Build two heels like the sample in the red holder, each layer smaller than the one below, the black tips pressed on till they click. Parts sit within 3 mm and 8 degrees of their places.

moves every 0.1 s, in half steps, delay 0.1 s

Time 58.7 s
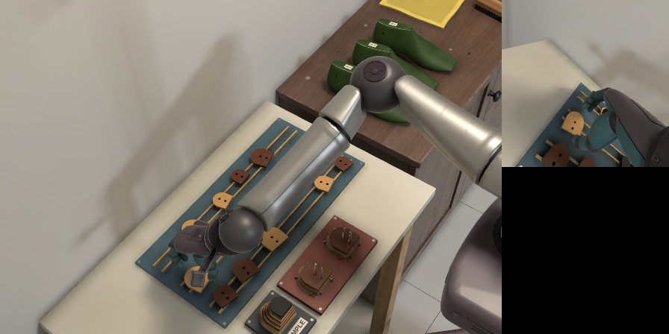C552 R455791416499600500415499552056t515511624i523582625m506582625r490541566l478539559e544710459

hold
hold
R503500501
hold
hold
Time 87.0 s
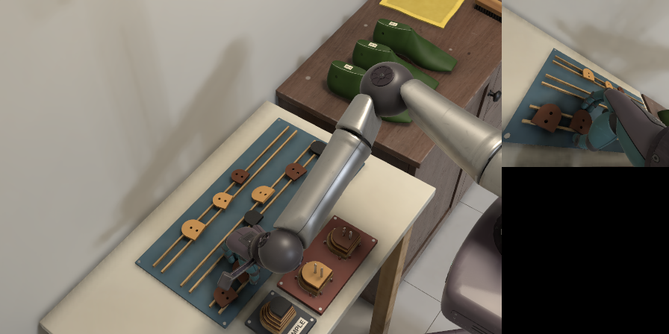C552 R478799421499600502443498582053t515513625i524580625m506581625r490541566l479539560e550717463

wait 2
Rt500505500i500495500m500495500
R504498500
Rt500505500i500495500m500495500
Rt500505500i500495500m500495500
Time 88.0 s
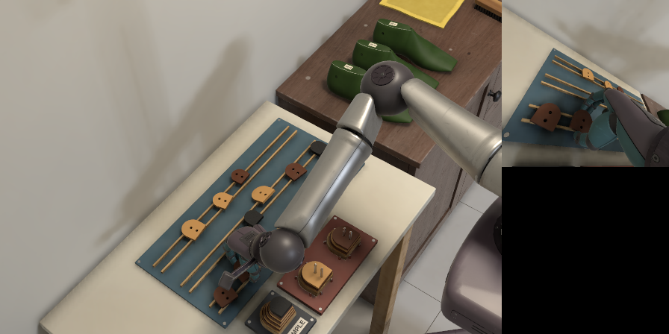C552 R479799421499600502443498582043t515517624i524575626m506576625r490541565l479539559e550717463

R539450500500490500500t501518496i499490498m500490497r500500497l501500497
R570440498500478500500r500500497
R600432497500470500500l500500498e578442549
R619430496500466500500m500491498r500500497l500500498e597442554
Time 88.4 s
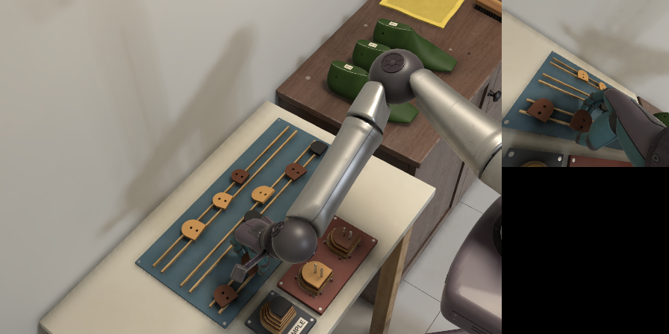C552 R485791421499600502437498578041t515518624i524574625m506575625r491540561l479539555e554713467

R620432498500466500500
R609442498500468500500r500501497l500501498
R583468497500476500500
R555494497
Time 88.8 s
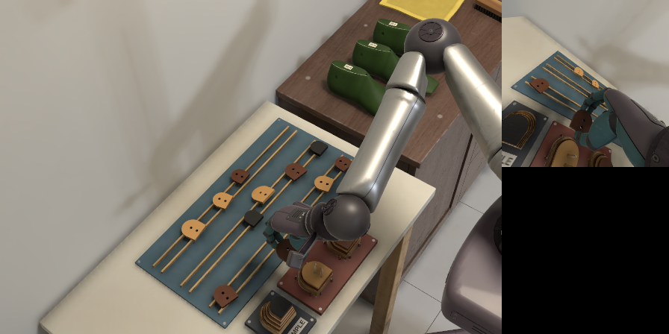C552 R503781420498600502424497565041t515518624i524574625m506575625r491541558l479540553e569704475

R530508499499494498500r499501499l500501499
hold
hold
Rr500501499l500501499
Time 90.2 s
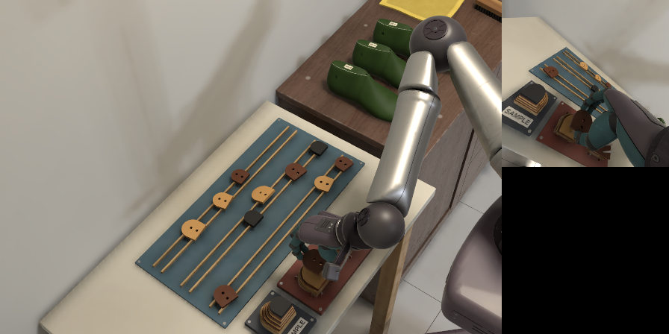C552 R514782414499600501421498561041t515518624i524574625m506575625r490543556l478542551e571703475

R502510499
R502512499e501516504
R502518499
R502524499
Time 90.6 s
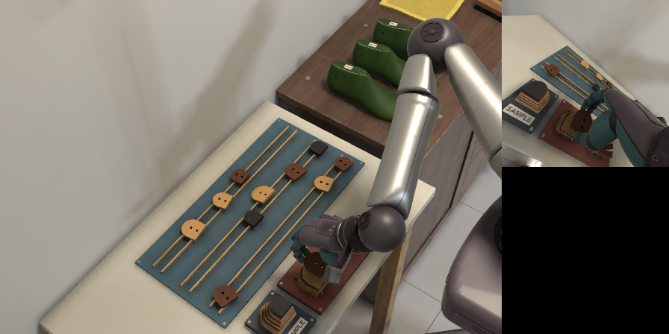C552 R515784414499600501421498561041t515518624i524574625m506575625r490543556l478542551e571704475

R502530499
R502534499
R502530499
R502522499
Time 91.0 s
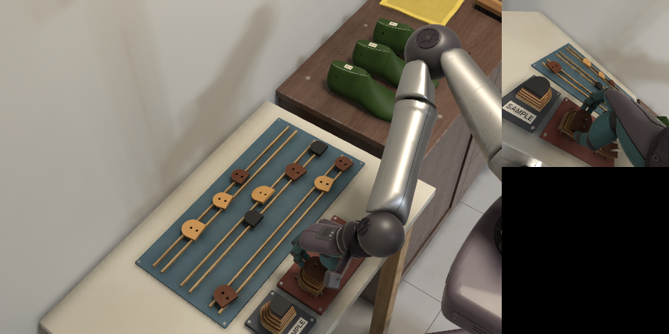C552 R515789413499600501421499561041t515518624i524574625m506575625r490543556l478542551e570708475

R502512499
hold
hold
hold
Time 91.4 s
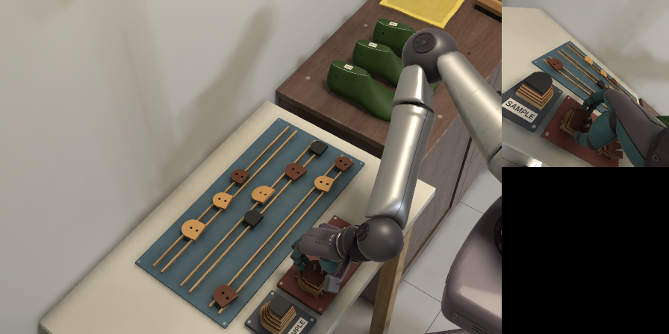C552 R515792413499600501421498561041t515518624i524574625m506575625r490543556l478542551e569709475

Rt501509499i500495499m500496499
R502498499t500501500i500499500m500499500
R502496499t500498500i500502500m500502500
R502492499t500497500i500504500m500504500
R502480499m500503500
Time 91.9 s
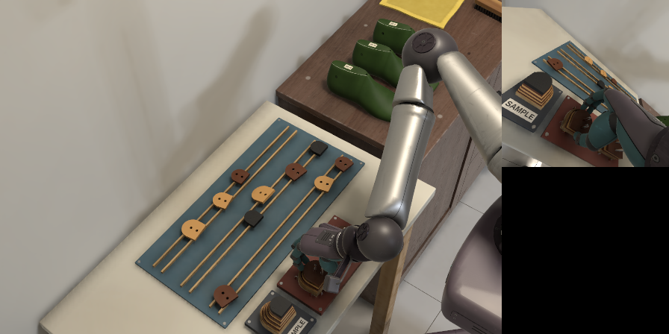C552 R515791413499600501421498561045t515516624i524576625m506577625r490543556l478542551e569709475

R501460502e512478504
R497428503r500497503l500499501e522462506
R487406510r500498506l501498505
R454414525500498500500r500499505l500498504
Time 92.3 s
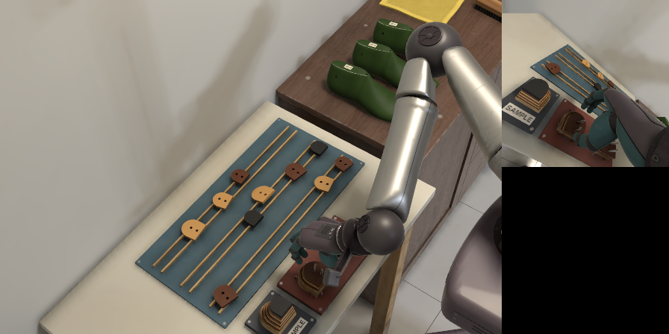C552 R514784414499600501421498561049t515514624i524579625m506579625r490541557l478541551e570706475

R417442541500494500500r500500503l501499506e518460502
R388480555r500500502e502488499
R375508565498492501500r500500502l501499504e490510496
R370526569501492502500r500500502l500500502e479522496
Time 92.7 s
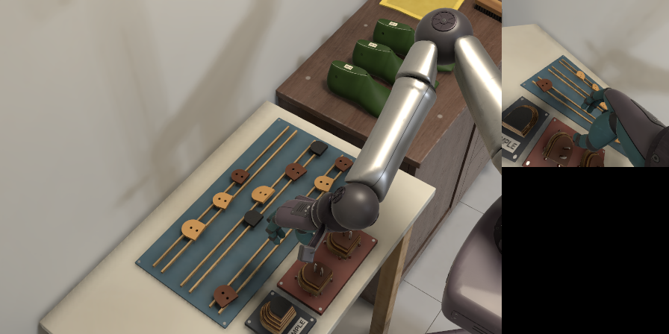C552 R501776420499600501420499559049t515514624i524579625m506579625r490540562l479539558e573699476

R368532570501492502500r500500502l500500501e468526491
R368536570501494502500r500500502e458532487
R366536568501494502500r500500502e452534482
R366536568501494502500e449538479
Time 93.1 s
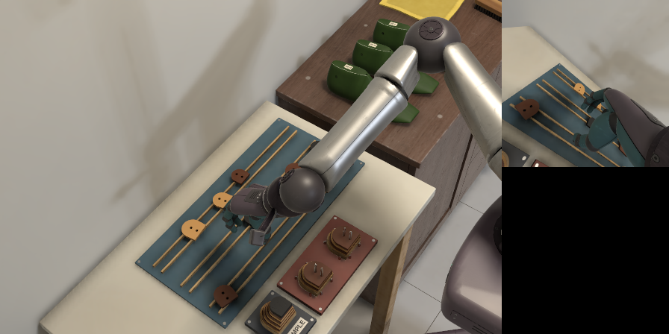C552 R480781431499600501417499556050t515514624i524579625m506579625r490540565l479539559e569702474

R370538567501492502500
R377536564501492502500
R392536558
R422536542e458538476
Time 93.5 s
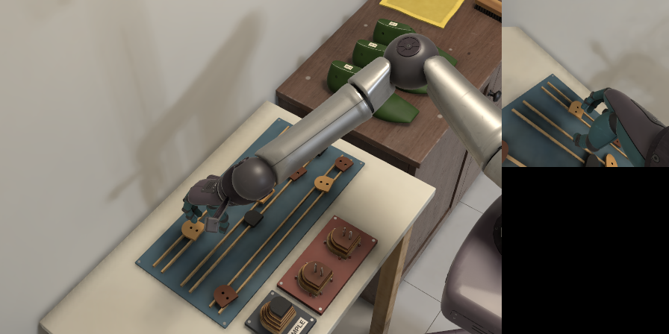C552 R461786441500600501415499553050t515514624i524579625m506579625r490540566l479539559e560708470

R452538526501498502500
R479530513
hold
hold
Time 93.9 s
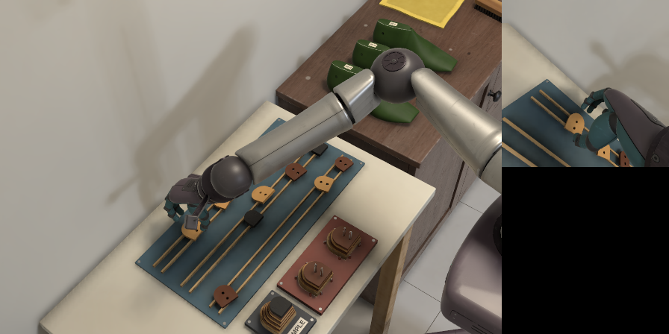C552 R450792446499600501414499552050t515514624i524579625m506579625r490540566l479539559e554713467

hold
hold
R502516499
R502530499
R502540499
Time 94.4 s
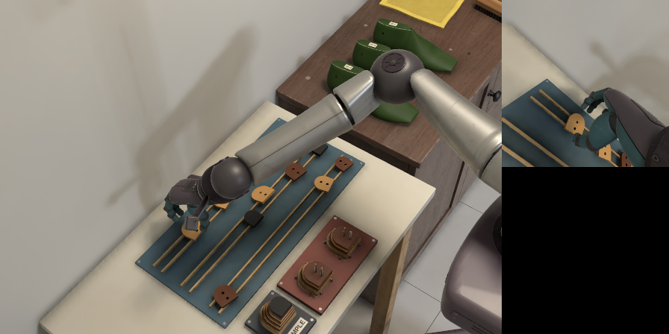C552 R450793447499600501414499552050t515514624i524579625m506579625r490540566l479539559e554714467

R502536499
R502524499
hold
hold
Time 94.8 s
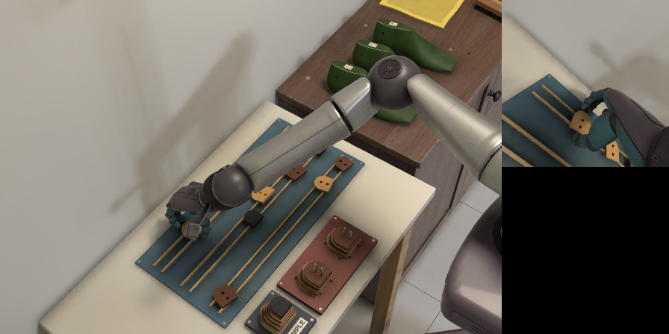C552 R450799446499600501414499552050t515514624i524579625m506579625r490540566l479539559e553717466

hold
hold
Rt500505500i500495500m500495500
R504498499
Rt500505500i500495500m500495500
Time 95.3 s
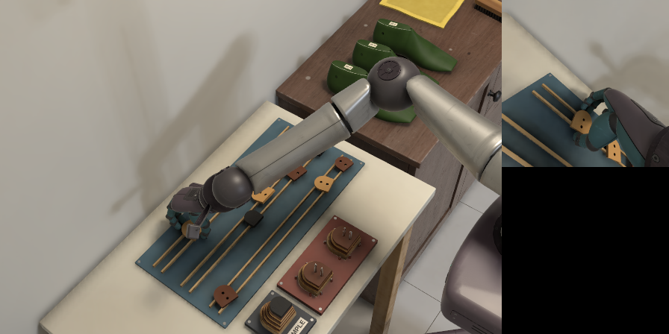C552 R450800446499600501414498552045t515517624i524576625m506576625r490540566l479539559e553717466

Rt500501500i500496500m500495500
R504494500t500506499i499498500m500498499r500500499
R504490500t501513497i499496499m500496498r500500497l500500497
R510478498t501519496i499494499m500494498l501500497
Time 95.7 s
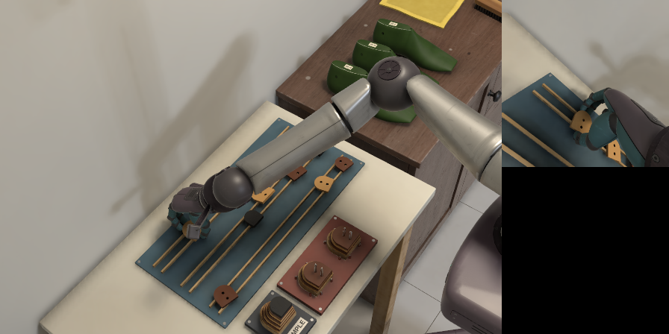C552 R450800446499600501414498552040t515518624i524573625m506574625r490540565l479539559e553717466

R519466493t501516497i499493498m500493498r500500497
R549460478501502502500t501516497i499490498m500491498r500500497l501501498e529476523
R582462463501506502500l500500498e547478531
R616466450500508500500i499491499r500500497l500500498
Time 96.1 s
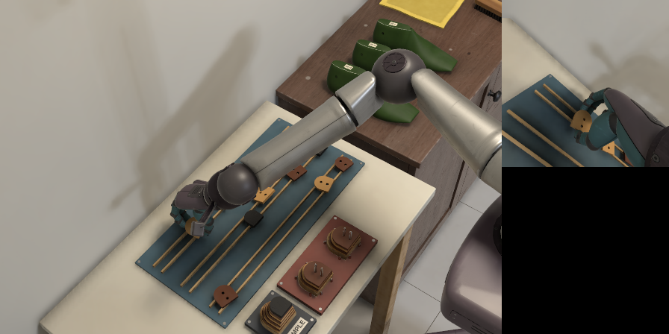C552 R454795445498600501415498552039t515520624i524573625m506574625r490540561l479540556e555714467

R632466441500508500500r500500497l500500498e561472534
R641466437500508500500e562470531
R645466436499508498500r500501498l500501498e558474526
R646466435499510498500e555476523
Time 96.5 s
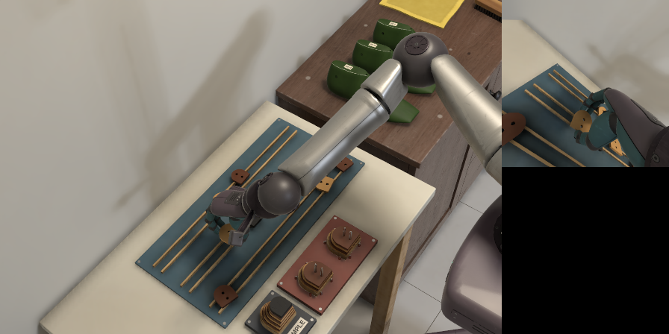C552 R475790435498600502417497556038t515520624i524573625m506574625r491540558l479540553e565710473

R643466437499508498500e548480518
R635470440499508498500r499501499l500501499e540484514
R622472445499508498500
R601478456
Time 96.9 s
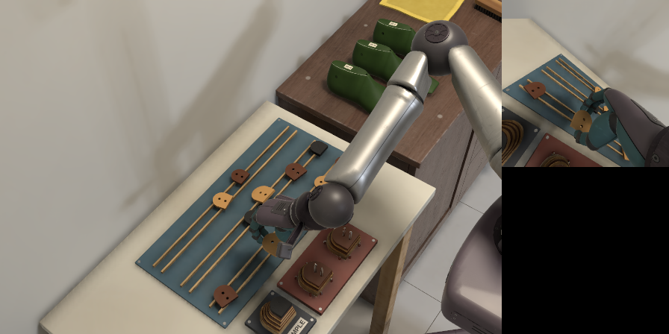C552 R497784425498600501420497560038t515520624i524573625m506574625r490541557l478541552e573706476

R575484466499504498500t500517497r500501499
R546490480
hold
hold
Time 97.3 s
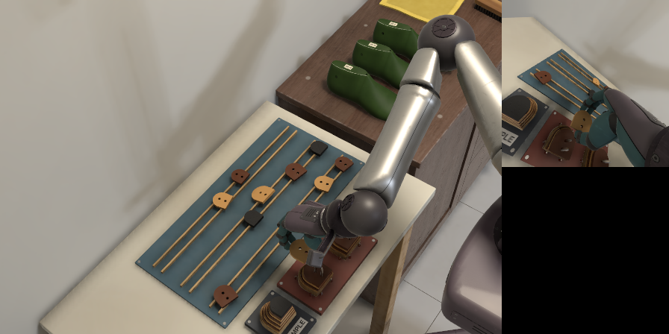C552 R508782420498600501421498561038t515520624i524573625m506574625r490542556l478542551e576704477

hold
hold
R514498486e496510500
R526498474
R536500462
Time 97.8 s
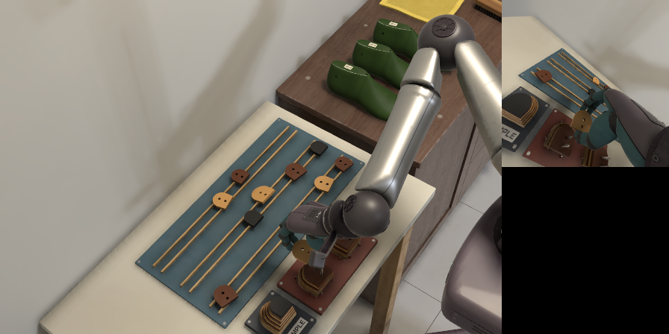C552 R509782419499600501421498562038t514520624i524573625m506574625r490542556l478542551e576704477

R537502464
R528506472
R517508484
R508508493
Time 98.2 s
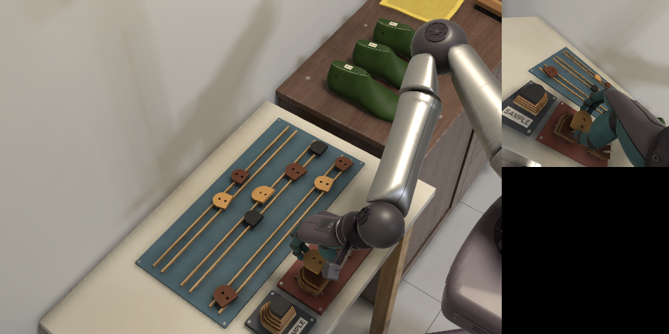C552 R514782414499600501421498561038t514520624i524573625m506574625r490542556l478542551e573705476

R505508496t502517497r500501499
R504510499
R502512499
R502516499e498516501
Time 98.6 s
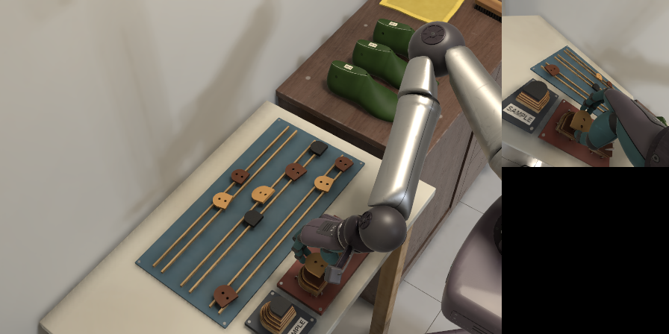C552 R515784413499600501421498561038t515520624i524573625m506574625r490543556l478542551e572706476

R502518499e497520499
R502524499
R502526499
R502524499
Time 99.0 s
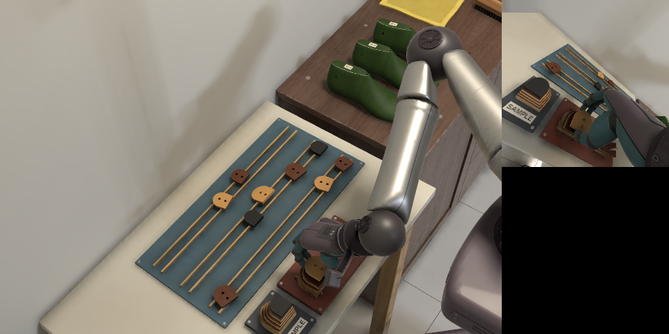C552 R515787413499600501421499561038t515520624i524573625m506574625r490543556l478542551e571709476

R502516499
R503510501
hold
hold
